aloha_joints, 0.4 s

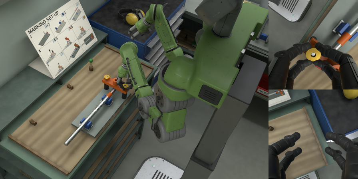R joints 20 -15 61 86 135 127 -135, 532 -364 246, 46 -17 -87, -34 -94 0, 52, tips 19 -34 146, 18 35 147, -18 34 146, -18 -34 146. L joints -39 -10 67 53 126 140 20, 416 -74 129, 0 0 -100, 82 58 0, 6, tips 19 10 146, 18 -12 147, -18 -8 145, -18 7 145. Torso joints 819. Base. Camera -74 878 1315, 28 -60 -75, -86 -51 10
[-0.677, -0.182, 1.161, 0.924, 2.201, 2.446, 0.349, 0.05, 0.019, 0.010, 0.146, 0.018, -0.012, 0.147, -0.018, -0.008, 0.145, -0.018, 0.007, 0.145, 0.349, -0.261, 1.058, 1.496, 2.349, 2.221, -2.361, 0.41, 0.019, -0.034, 0.146, 0.018, 0.035, 0.147, -0.018, 0.034, 0.146, -0.018, -0.034, 0.146, 0.819, 0.000, 0.000, 0.000]

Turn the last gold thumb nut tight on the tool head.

[-0.675, -0.232, 1.290, 0.798, 2.262, 2.357, -0.434, 0.00, 0.019, -0.001, 0.140, 0.018, 0.012, 0.135, -0.018, 0.008, 0.137, -0.018, -0.007, 0.138, 0.347, -0.260, 1.058, 1.495, 2.347, 2.221, -2.359, 0.41, 0.019, -0.034, 0.146, 0.018, 0.035, 0.147, -0.018, 0.034, 0.146, -0.018, -0.034, 0.146, 0.819, 0.000, 0.000, 0.000]
